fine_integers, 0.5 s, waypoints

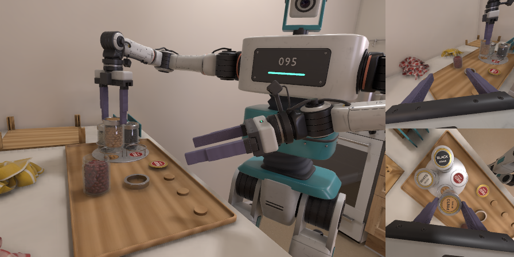R 353 -504 159, 0 0 -100, -20 98 0, 72. L 434 -82 174, 47 -81 -34, -87 -50 0, 104. Base. Camera 854 227 348, -77 -59 -24, -62 79 6
35271,-50404,15887,-3199,31209,38,7161,43424,-8159,17371,18969,-10924,13264,10424,0,0,0

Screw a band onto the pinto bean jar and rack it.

34978,-52544,15588,-3642,31153,-67,6186,43594,-7964,17510,18990,-10902,13290,10424,-7,8,2
